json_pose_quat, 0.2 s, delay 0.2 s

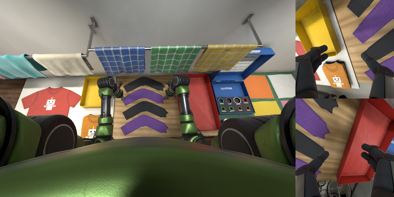R 442 -195 187, 20 -28 -94, 41 -85 34, 81, tips 0 -49 146, 12 49 147, -12 49 147. L 429 241 187, 19 28 -94, -37 -87 -33, 84, tips 0 50 146, 12 -50 147, -12 -50 147. Base. Head 0 69. Camera 89 0 1015, 36 0 -93, 0 -100 0
{"right": {"position": [0.442, -0.195, 0.187], "rotation": [0.160, 0.959, 0.226, 0.065], "gripper": 0.081, "thumb": [0.000, -0.049, 0.146], "index": [0.012, 0.049, 0.147], "middle": [-0.012, 0.049, 0.147]}, "left": {"position": [0.429, 0.241, 0.187], "rotation": [0.159, -0.964, 0.204, -0.062], "gripper": 0.084, "thumb": [0.000, 0.050, 0.146], "index": [0.012, -0.050, 0.147], "middle": [-0.012, -0.050, 0.147]}, "base": [0.000, 0.000, 0.000], "head": [0.001, 1.199]}

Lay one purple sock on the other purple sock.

{"right": {"position": [0.455, -0.165, 0.167], "rotation": [0.118, 0.988, 0.100, 0.012], "gripper": 0.067, "thumb": [0.000, -0.041, 0.146], "index": [0.012, 0.042, 0.147], "middle": [-0.012, 0.042, 0.147]}, "left": {"position": [0.439, 0.222, 0.167], "rotation": [0.119, -0.990, 0.073, -0.013], "gripper": 0.070, "thumb": [0.000, 0.044, 0.146], "index": [0.012, -0.042, 0.147], "middle": [-0.012, -0.042, 0.147]}, "head": [0.002, 1.197]}
